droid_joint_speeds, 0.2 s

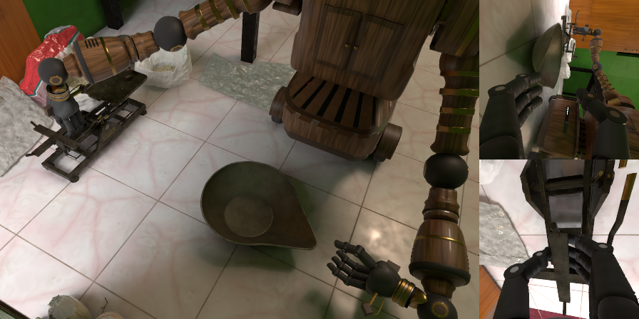R joints 39 48 36 29 -78 -126, 519 -761 134, 5 -18 -98, 1 98 -18, 14, tips 0 -16 144, 23 14 145, 0 15 146, -23 16 146. L joints 29 15 50 87 -111 75, 534 167 155, -24 -95 -19, -4 -18 98, 55, tips 0 37 145, 23 -35 146, 0 -35 146, -23 -35 146. Torso joints 68. Camera 986 84 967, -58 -26 -77, -46 89 4

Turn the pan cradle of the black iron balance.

[-0.14, 0.02, 0.22, 0.09, -0.08, 0.02, 1.00, 0.000, 0.000, 0.000, 0.000, 0.000, 0.000, 0.000, 0.000, 0.000, 0.000, 0.000, 0.000, 0.00, 0.00, 0.00, 0.00, 0.00, 0.00, 0.57, 0.000, 0.000, 0.000, 0.000, 0.000, 0.000, 0.000, 0.000, 0.000, 0.000, 0.000, 0.000, 0.001]
